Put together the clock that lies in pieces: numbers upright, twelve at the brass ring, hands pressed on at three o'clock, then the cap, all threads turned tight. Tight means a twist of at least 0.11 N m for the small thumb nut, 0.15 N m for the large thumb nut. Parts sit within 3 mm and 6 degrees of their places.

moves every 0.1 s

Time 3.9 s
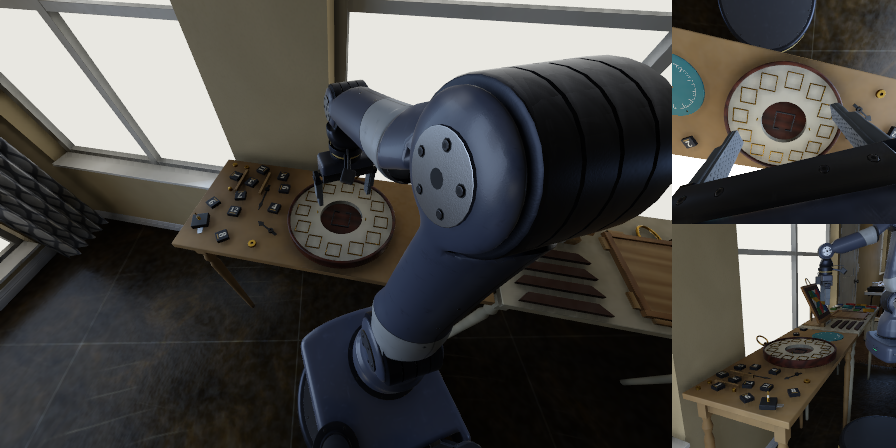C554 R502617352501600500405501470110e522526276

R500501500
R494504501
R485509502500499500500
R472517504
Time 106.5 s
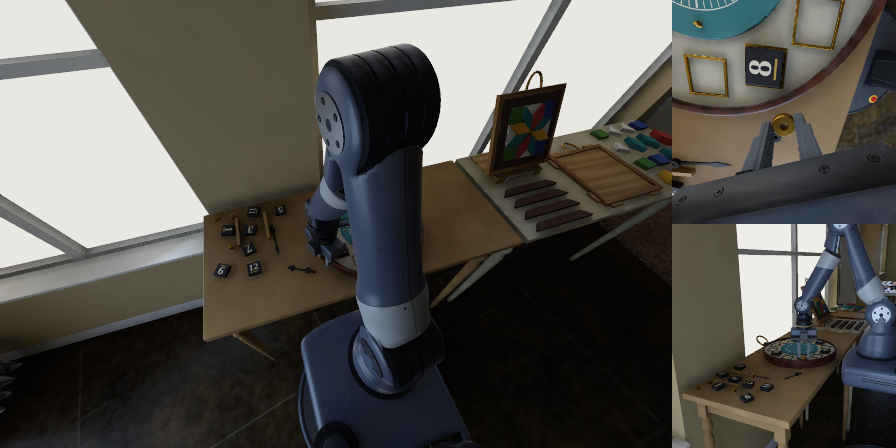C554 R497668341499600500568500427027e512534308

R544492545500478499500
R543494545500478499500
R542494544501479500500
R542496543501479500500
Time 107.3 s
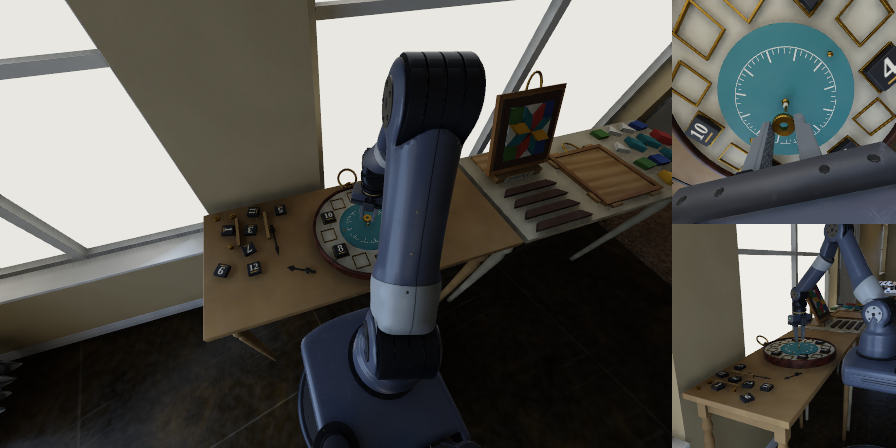C554 R529664375500600499597500475027e529540322

hold
R500501500501500500500
hold
hold
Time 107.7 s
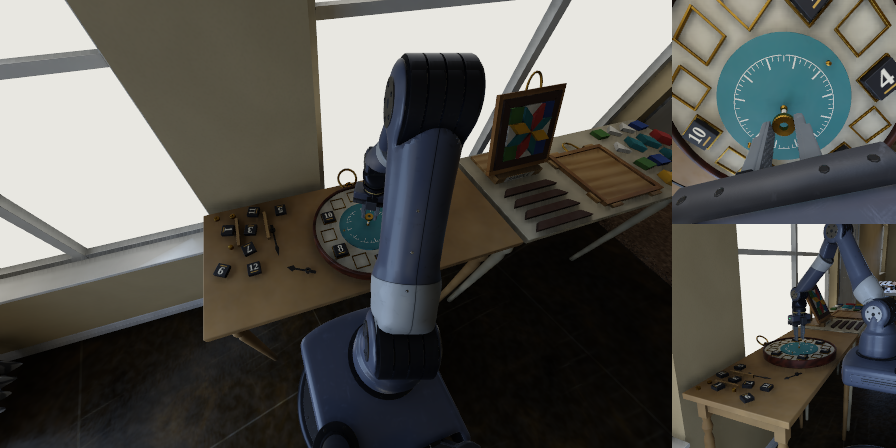C554 R530665375500600500597500476027e529540323

R501504501
R501509501
R501511501
R500511500
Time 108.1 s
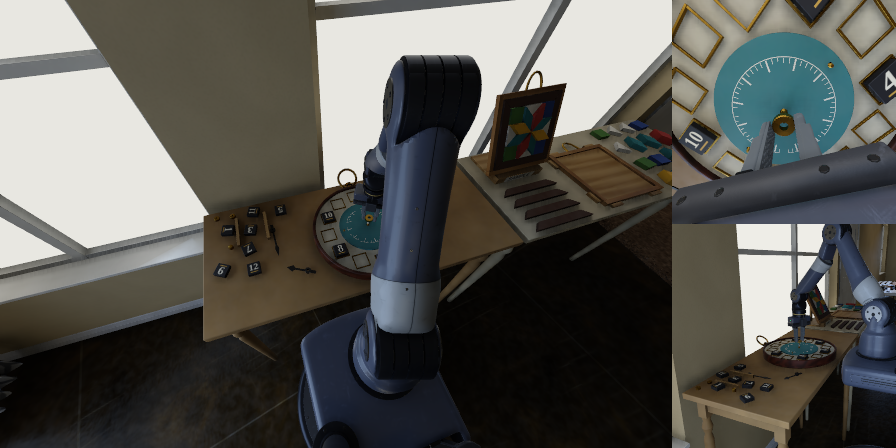C554 R530667376500600500597500476027e529541325

R500510500
R500511500
R500511499
R500510500
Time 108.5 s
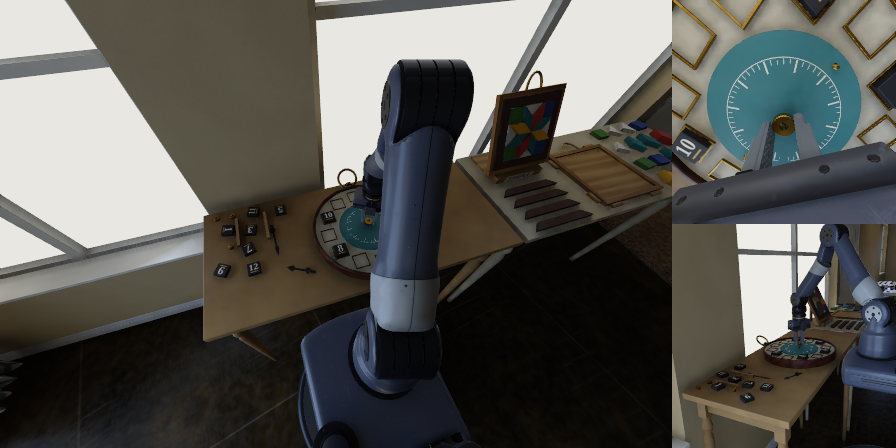C554 R530672376500600500597500476027e530544328

R500509500
R500508500
hold
hold
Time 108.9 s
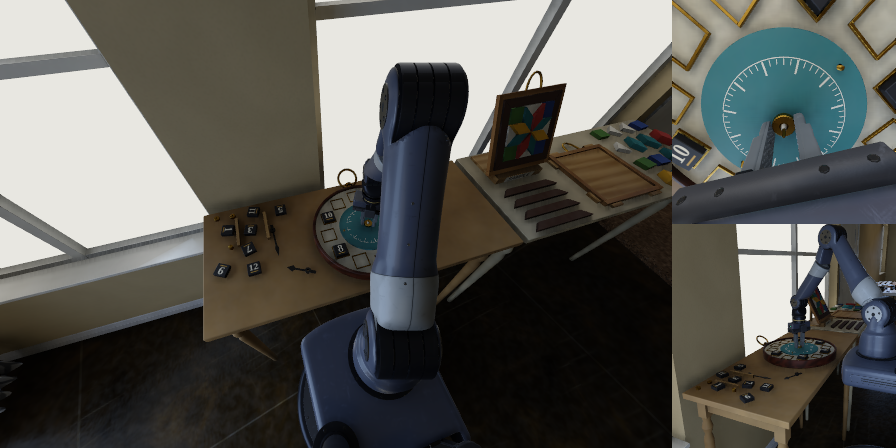C554 R530674376500600500597500476027e529545330

R501502500500525501500
R501502500500549501500
R500502500500558500500
R500502500500559500500
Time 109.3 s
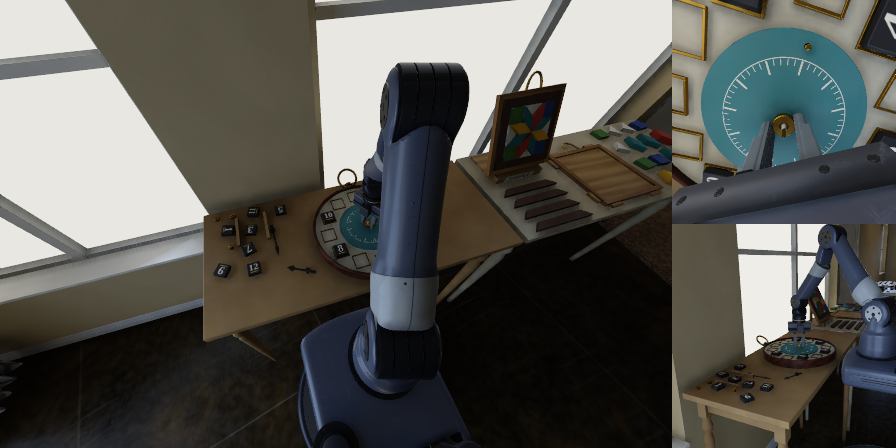C554 R530674376500600500569500427027e530545330

R500502500500561500500
R500502500500560501500
R501502499500560501500
R501502499500560500500
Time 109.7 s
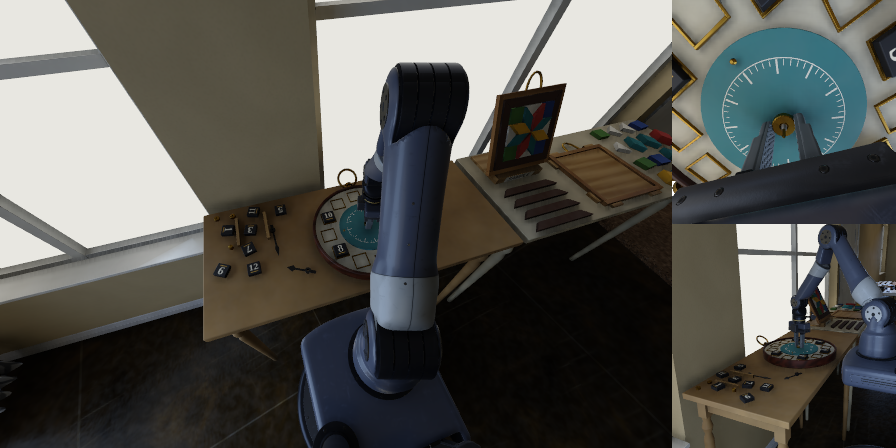C554 R530674376500600501486501401027e530545330

R501502499499560500500
R500502499499560500500
R500502499500560500500
R500501499500559500500
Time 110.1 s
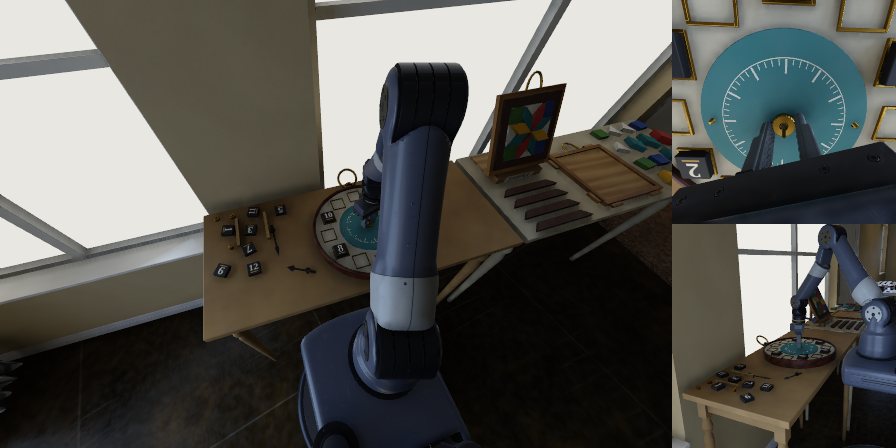C554 R530674376500600501413501450027e529545330

R500501499499559501500
R501501500499559501500
R501501500500559500500
R500502500500560500500
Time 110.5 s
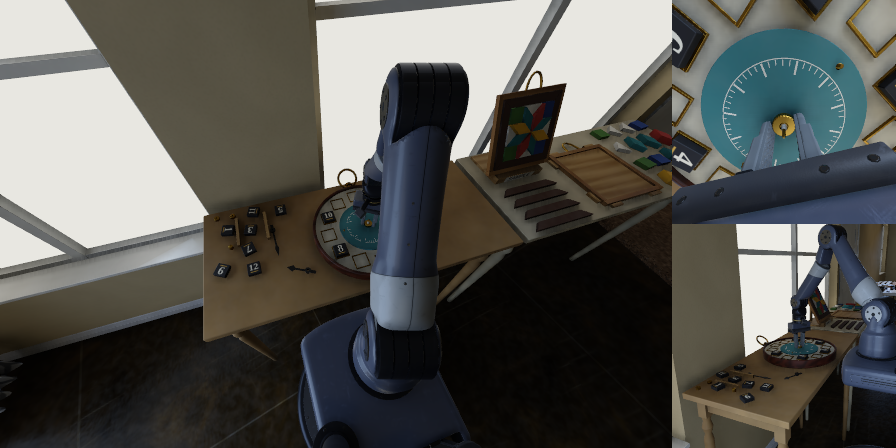C554 R530674376500600500403500526027e530545330

R500501500500559500500
R500501500500559500500
R500501500500560500500
R500501500500560501500
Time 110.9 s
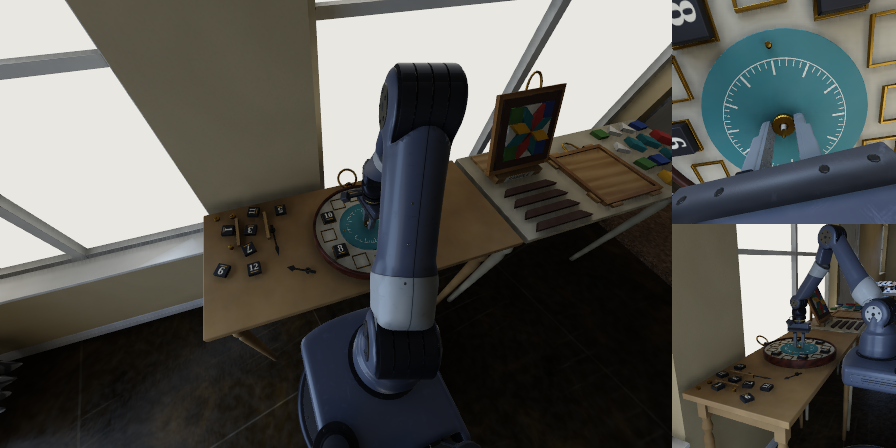C554 R530674376501600500470500595027e529545330

R500501500500559501500
R500501500500558500500
R500501500500560500500
R500501500500559500500
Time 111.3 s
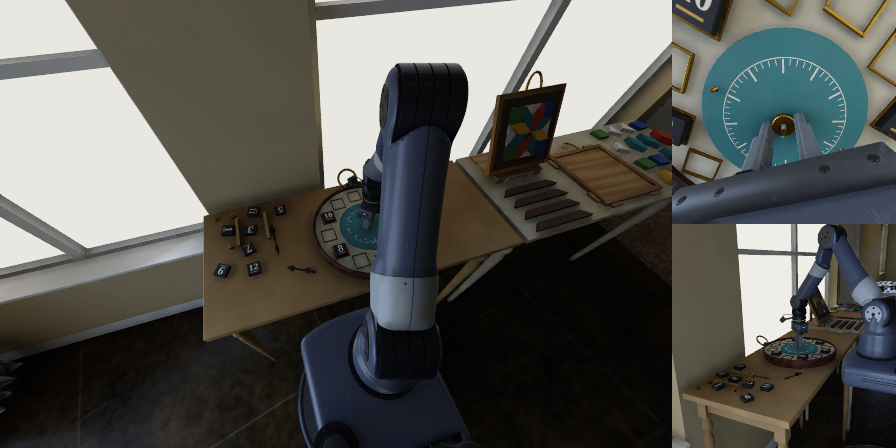C554 R530674376500600500555500583027e530545330

R500501500500560500500
R500501500500554500500
R500501500500534500500
hold
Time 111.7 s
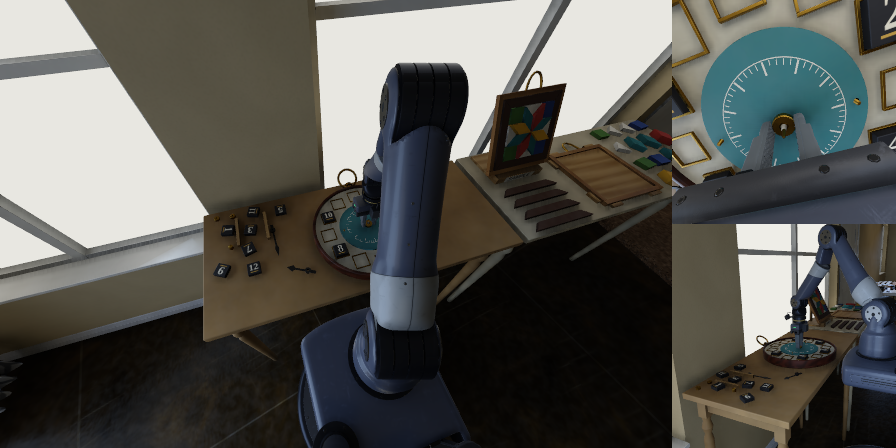C554 R530675376500600500596500527027e529545330

hold
hold
R500501500500500500510
R500501500500500500508
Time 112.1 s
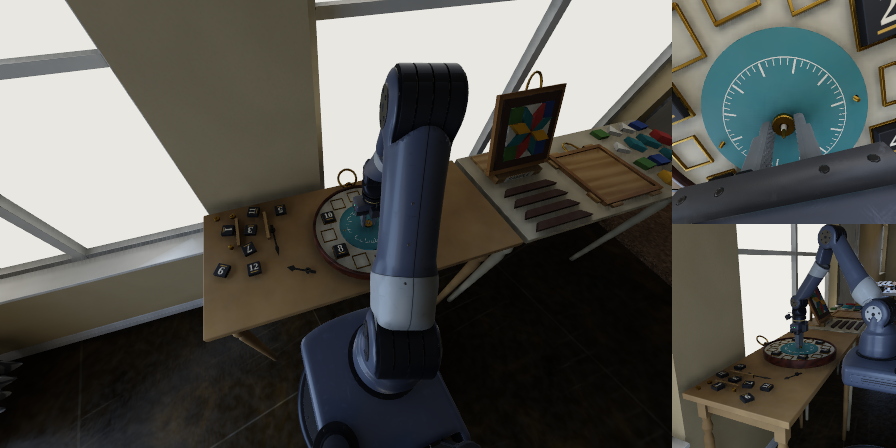C554 R530674376500600500597500522031e529545330

hold
hold
R501501500500487500500
R501501500500463500500
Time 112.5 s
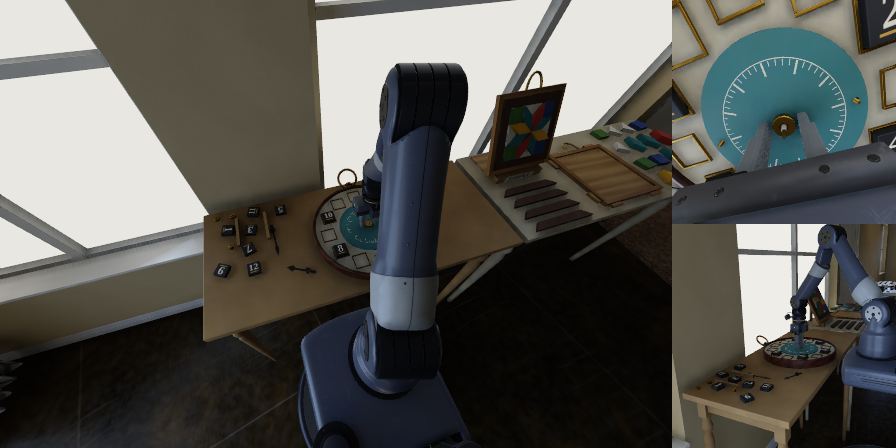C554 R530675376500600500595500530035e529545330

R500501499500447500500
R500501499500442500500
R500501500500441500500
R500501500500440501500
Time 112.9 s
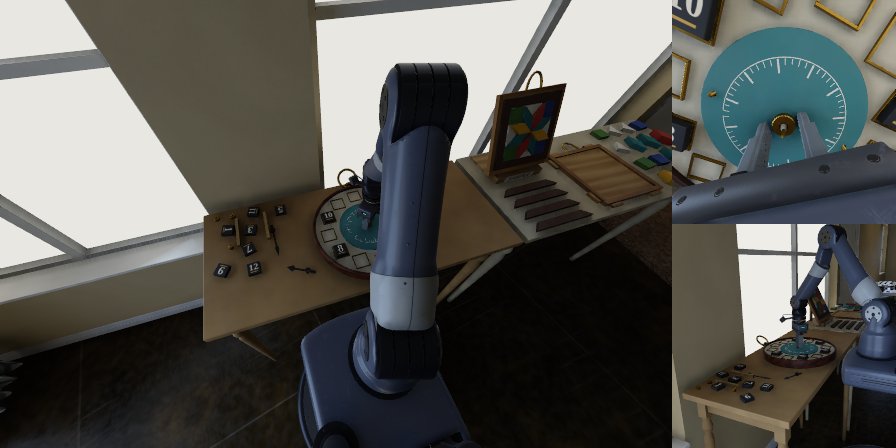C554 R530675376501600500541500591035e529545330

R500501500500440501500
R500501500501441500500
R500501500501441500500
R500500499500441500500
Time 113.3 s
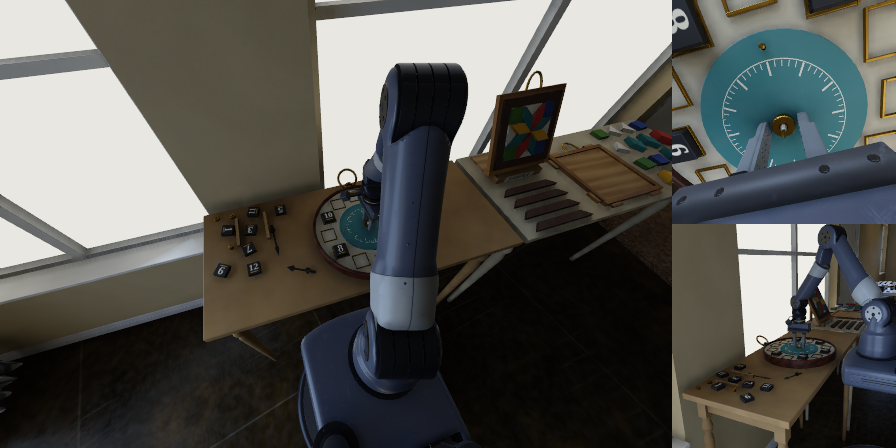C554 R530675376500600500455500589035e529545330

R501500499500440500500
R500501500500441500500
R500501500500441500500
R500501500501440500500
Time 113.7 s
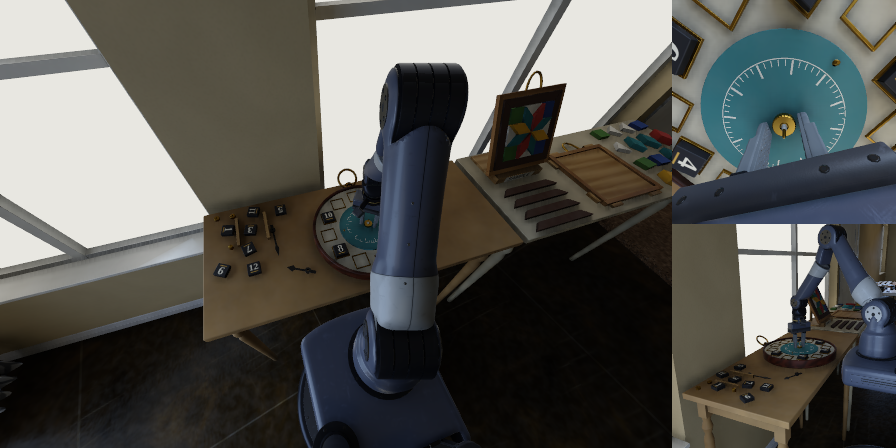C554 R530675376500600500402500521035e529545330

R500501500501440500500
R500501500500440500500
R500501499500441500500
R501501499500441500500
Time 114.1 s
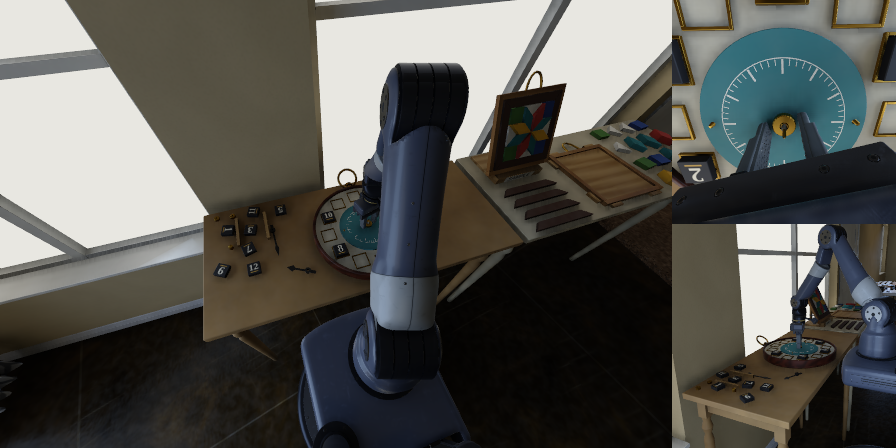C554 R530675376500600500416500445035e530545330

R500501500501441500500
R500501500501441500500
R500501500500441500500
R500500500500441500500
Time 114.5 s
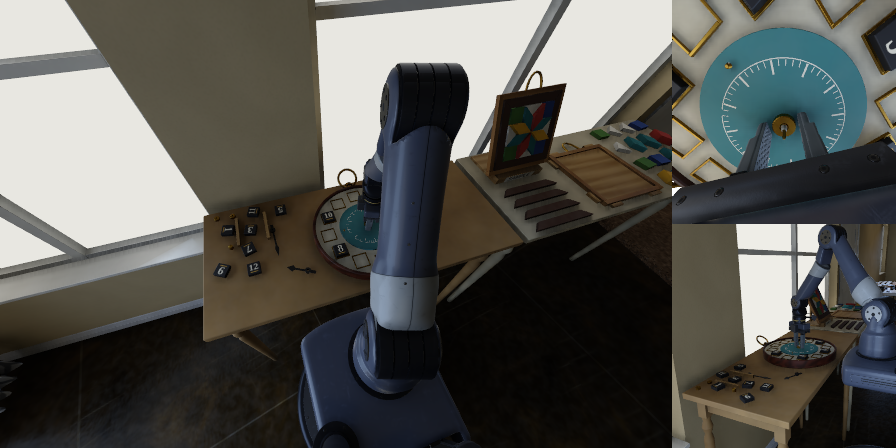C554 R530675376499600500501500400035e530545330

R500501500501440500500
R500501499501442500500
R500501499501441500500
R500501500501441500500
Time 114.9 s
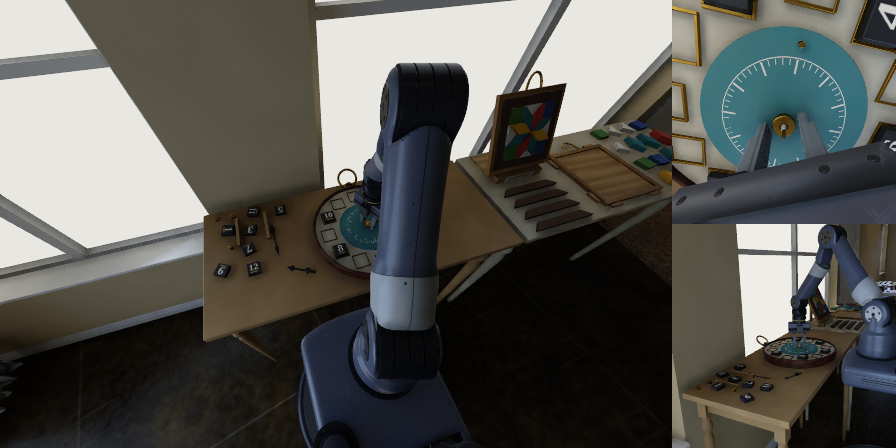C554 R530675376499600500579500439035e530545330

R501501500500454500465
R501501500500478500500
R500501500500495500500
hold
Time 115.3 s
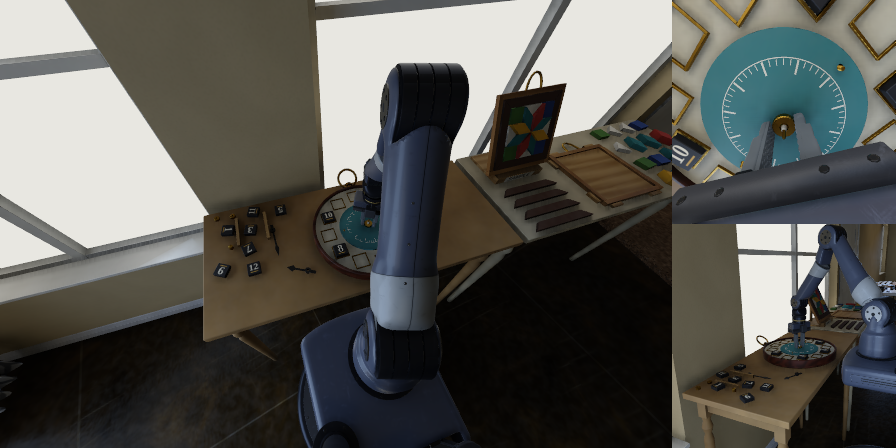C554 R530675376500600500597500476027e530545330

R500501500500513500500
R500501500500537500500
R500501500500554500500
R500501500500559500500
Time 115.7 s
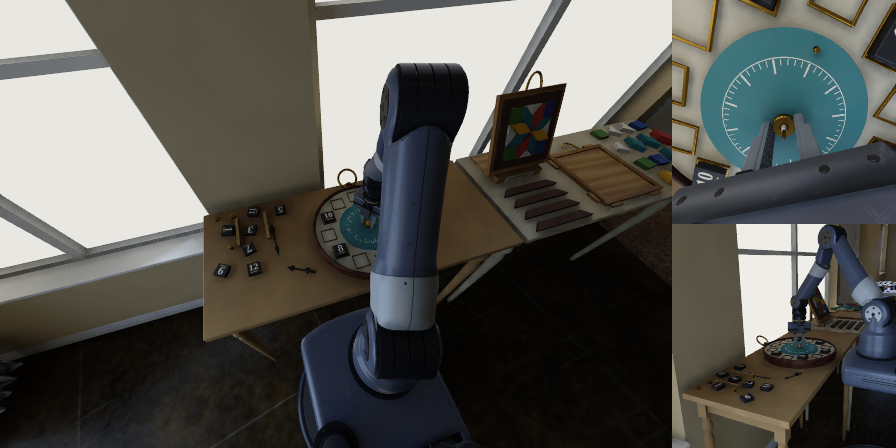C554 R530675376500600500576500435027e530545330

R500500500500560500500
R500500500500559500500
R500501500500560500500
R500501500499560500500
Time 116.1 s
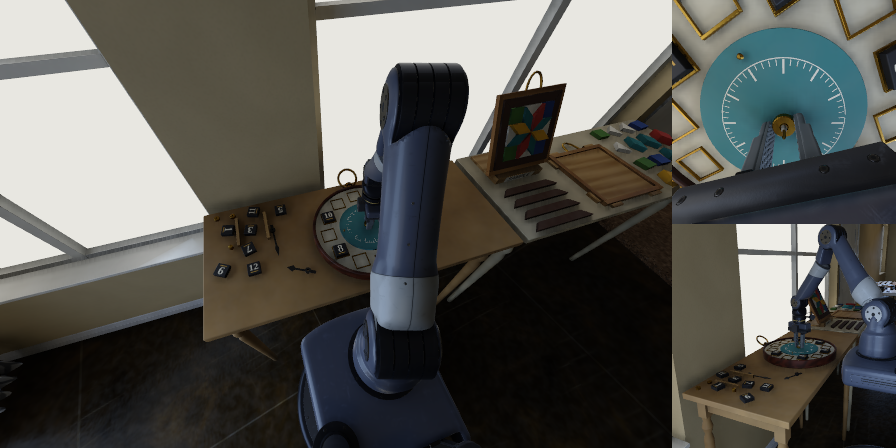C554 R530675376500600501496501400027e530545330

R500500500499560500500
R500500500500559500500
R500501500500559500500
R500501500500559501500
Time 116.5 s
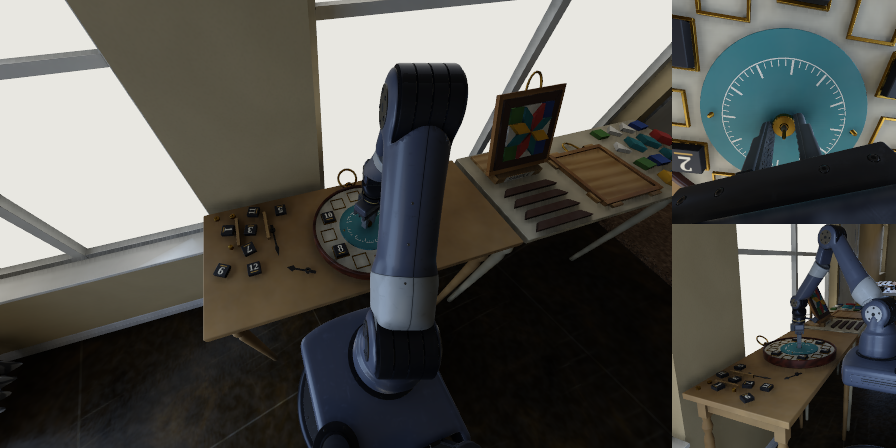C554 R530675376501600500419500441027e529545330

R500500500500559501500
R500500500500560500500
R500500500500560500500
R500501500500559500500
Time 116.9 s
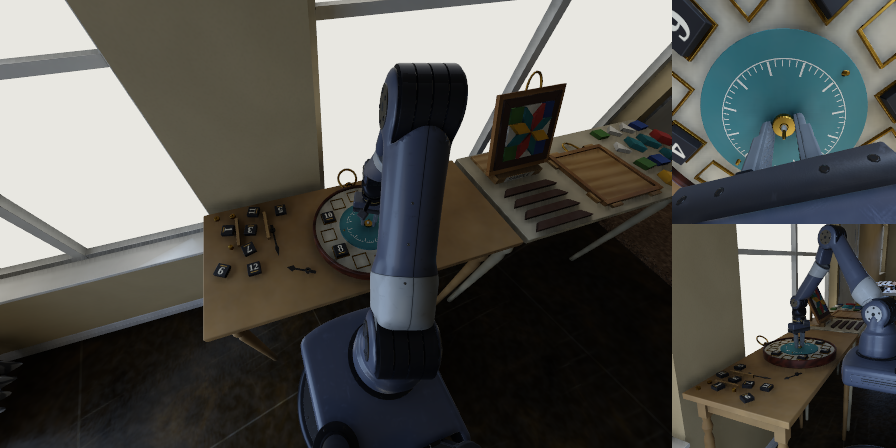C554 R530675376501600500403501526027e529545330

R500501500500560500500
R500500500500560500500
R500500499500559500500
R500500499500559500500
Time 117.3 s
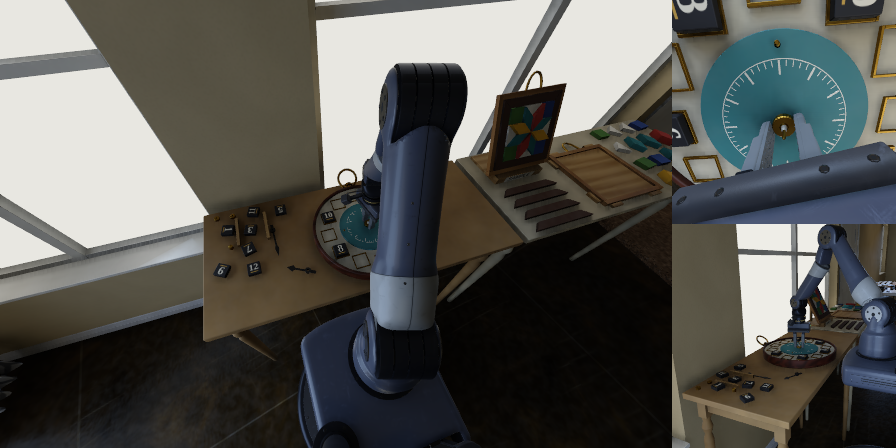C554 R530675376501600500460501591027e529545330

R501501500500560500500
R501501500500560500500
R500500500500560500500
R500500500500559500500
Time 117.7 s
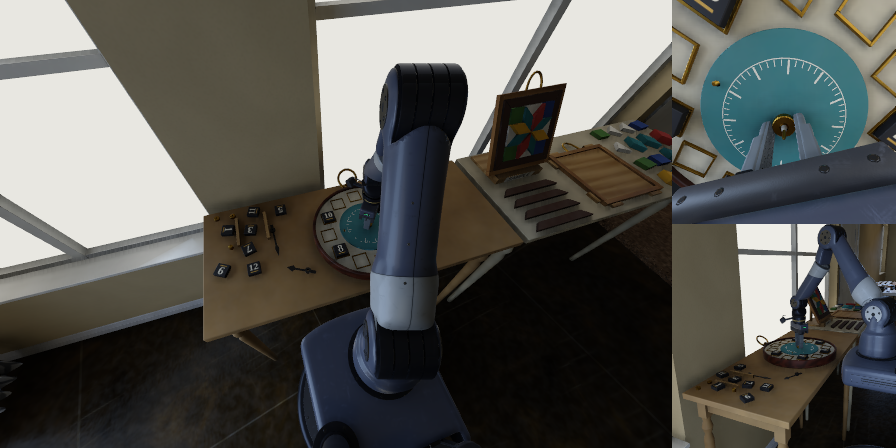C554 R530675376500600499547500588027e530545330

R500500500500560500500
R501501500500560500500
R500501499500545500500
R500500499500522500500
